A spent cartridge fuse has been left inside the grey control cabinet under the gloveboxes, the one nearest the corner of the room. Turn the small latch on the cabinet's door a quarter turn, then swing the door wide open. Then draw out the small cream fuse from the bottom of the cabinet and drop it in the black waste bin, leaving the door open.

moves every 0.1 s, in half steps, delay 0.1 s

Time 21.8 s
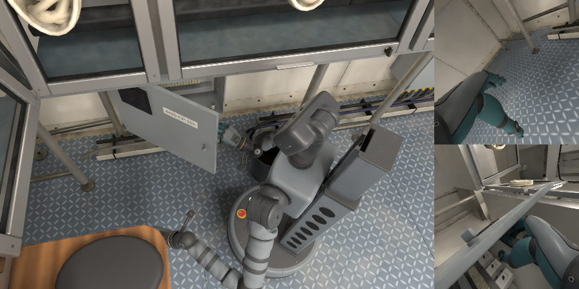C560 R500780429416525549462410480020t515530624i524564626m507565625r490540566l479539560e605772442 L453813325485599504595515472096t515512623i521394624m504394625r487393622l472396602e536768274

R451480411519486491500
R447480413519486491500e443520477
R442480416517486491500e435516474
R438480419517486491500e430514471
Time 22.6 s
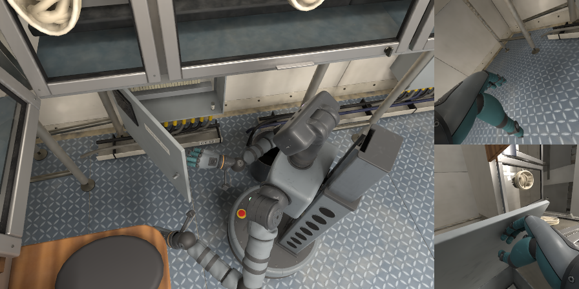C560 R473770391411524538458425449020t515530624i524564626m507565625r490540566l479539560e576778429 L453813325485599504595515472096t515512623i521394624m504394625r487393622l472396602e536768274

R432480444517488491500e416468484
R433482450515488493500e422466481
R436484454513488494500
R437486460513490492500
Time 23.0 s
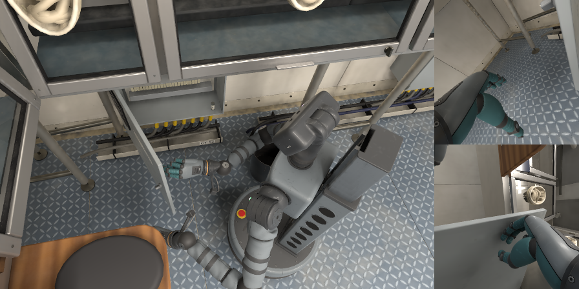C560 R458766378409525533459435436020t515530624i524564626m507565625r490540566l479539560e559772424 L453813325485599504595515472096t515512623i521394624m504394625r487393622l472396602e536768274

R437486464513490492500e432448483
R440486469511492494500e432434491
R445488475511492494500e434428491
R448488478511492494500e443430487
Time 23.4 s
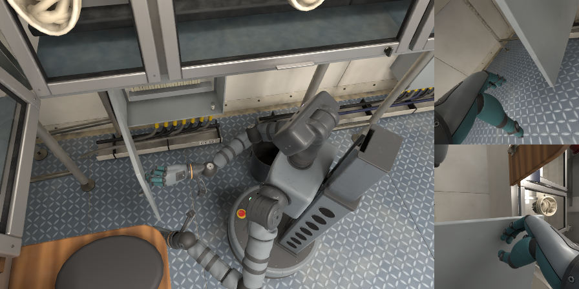C560 R444762370408526529461444427020t515530624i524564626m507565625r490540566l479539560e544759420 L453813325485599504595515472096t515512623i521394624m504394625r487393622l472396602e536768274

R452488480509494494500e454440477
R455490483507494495500e465454469
R457490483508494497500e474464466
R461490484508494497500
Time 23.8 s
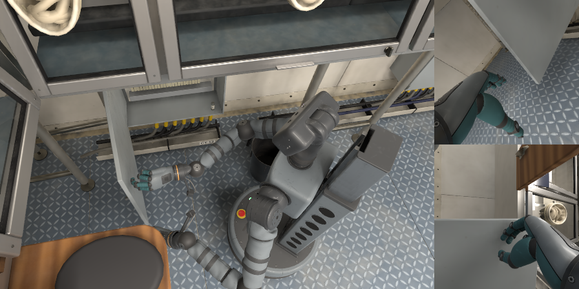C560 R432759365408528526463452421020t515530624i524564626m507565625r490540566l479539560e536749414 L453813325485599504595515472096t515512623i521394624m504394625r487393622l472396602e536768274

R465492486508494497500
R478494491506496497500e486472478
R506496501502498500500e496482511
R528500508
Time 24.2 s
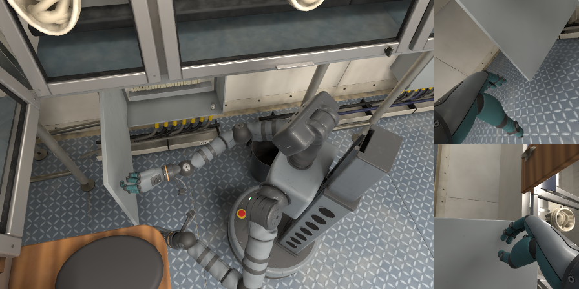C560 R427758362408529524464456418020t515530624i524564626m507565625r490540566l479539560e534744411 L453813325485599504595515472096t515512623i521394624m504394625r487393622l472396602e536768274

R534502511
R530502507
R517502505
hold
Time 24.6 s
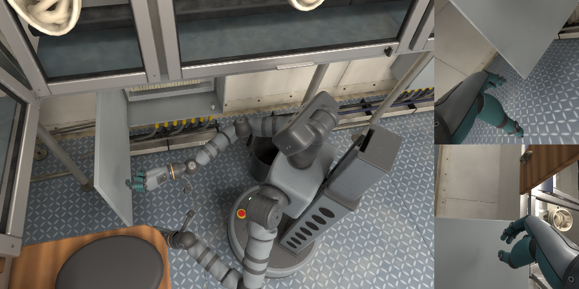C560 R433758364407529524465455418020t515530624i524564626m507565625r490540566l479539560e535745417 L453813325485599504595515472096t515512623i521394624m504394625r487393622l472396602e536768274

hold
R502500500
hold
R507502507500502500500t500495500i500504500m500504500
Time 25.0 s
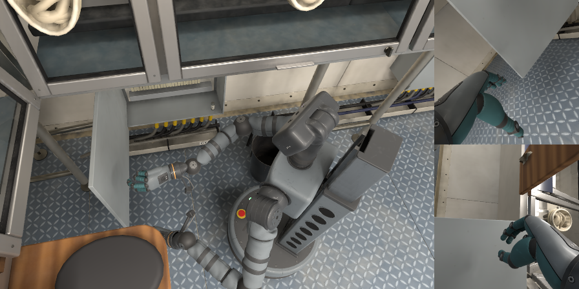C560 R433758364407529524465456418020t515530624i524564626m507565625r490540566l479539560e535745417 L453813325485599504595515472096t515512623i521394624m504394625r487393622l472396602e536768274

R519508527502510498500t500490500i500510500m500510500
R535514551505516495500t501489500i500511500m500511500
R548518569507522493500e525510553
R554522580507526493500t500496500e531514554
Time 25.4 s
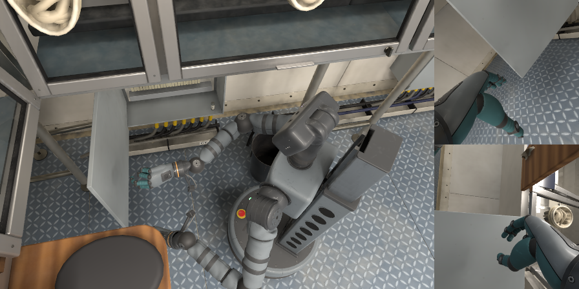C560 R440760374412531535454459421042t515519624i524575626m507576625r490540566l479539560e539746425 L453813325485599504595515472096t515512623i521394624m504394625r487393622l472396602e536768274

R556524582507528493500e533510549
R556522584507530493500e532506545
R557524586509530492500e532506543
R557524586509530492500e533504541
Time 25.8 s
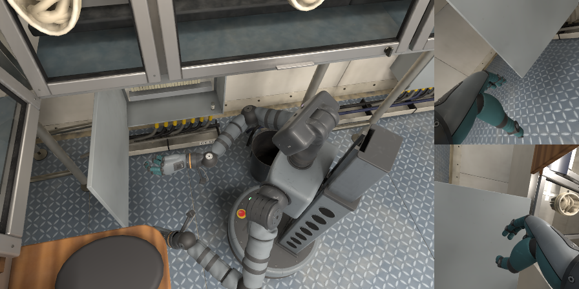C560 R453765393423533555436467431044t515517624i524576626m507576625r490540566l479539560e547749436 L453813325485599504595515472096t515512623i521394624m504394625r487393622l472396602e536768274

R557524586507530493500e534504537
R555524584507528493500e534504535
R553524587509528492500e534504533
R551522589509530492500e535504529
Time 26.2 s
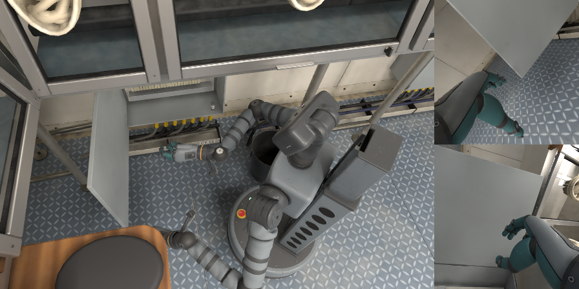C560 R465771413439534571421475444044t515517624i524576626m507576625r490540566l479539560e555750444 L453813325485599504595515472096t515512623i521394624m504394625r487393622l472396602e536768274

R551522589507530493500e535502527
R549524587507530495500e533500525
R549526587507528493500
R547524589509528492500
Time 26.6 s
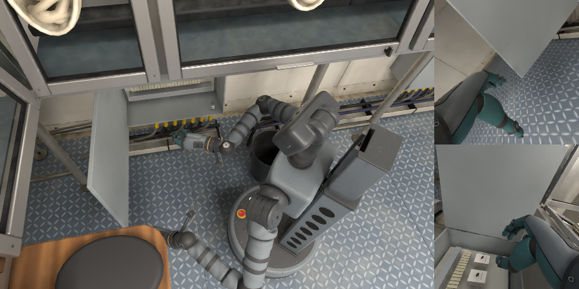C560 R475775431455532583411481460044t515517624i524576626m507576625r490540566l479539560e563751450 L453813325485599504595515472096t515512623i521394624m504394625r487393622l472396602e536768274

R548524591509528492500
R546524592507530493500e530494519
R544524592507530493500e527492518
R544524592507528493500e527494516
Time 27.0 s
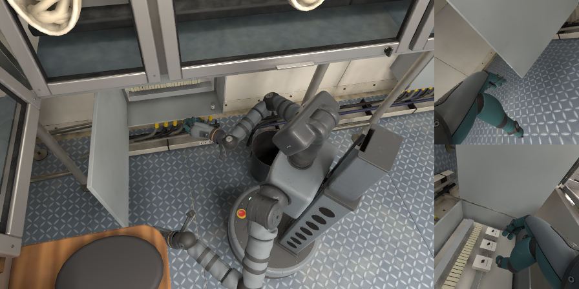C560 R488780454479529594402489482044t515517624i524576626m507576625r490540566l479539560e571750454 L453813325485599504595515472096t515512623i521394624m504394625r487393622l472396602e536768274

R544526594507528493500e527496514
R542524594509528492500e522496511
R542524594509528492500e520496509
R544526592507528493500e515496508
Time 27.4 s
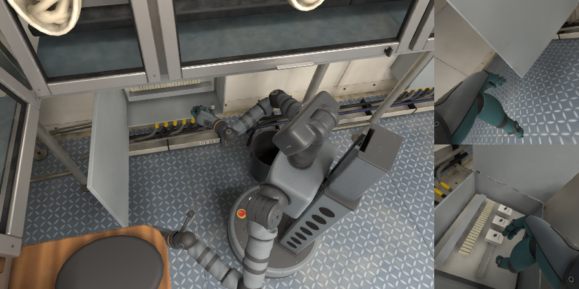C560 R498785475501523597400495502044t515517624i524576626m507576625r490540566l479539560e576750457 L453813325485599504595515472096t515512623i521394624m504394625r487393622l472396602e536768274

R544526592507528493500
R538522585507526495500
R532518570505520495500
R522512547504514497500
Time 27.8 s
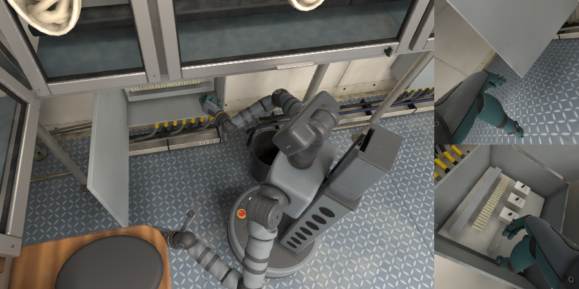C560 R506789492519518596402499520044t515517624i524576626m507576625r490540566l479539560e578750457 L453813325485599504595515472096t515512623i521394624m504394625r487393622l472396602e536768274

R512506522
R503504504
hold
hold
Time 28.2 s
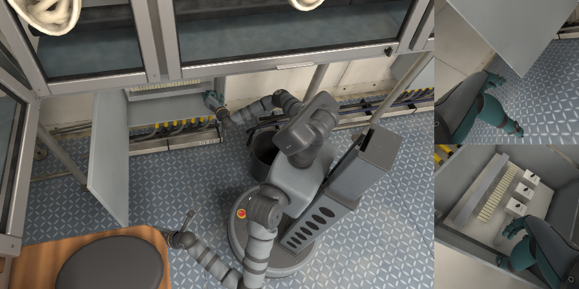C560 R509790496524517596403500524044t515517624i524576626m507576625r490540566l479539560e579751457 L453813325485599504595515472096t515512623i521394624m504394625r487393622l472396602e536768274

L502504500
R500510500e496502503 L502510500e495502497
R500522500e496514503 L502522500e493514495
R500532500e498528502 L500532500e495528497
R502540500e500538500 L500542500e498538500
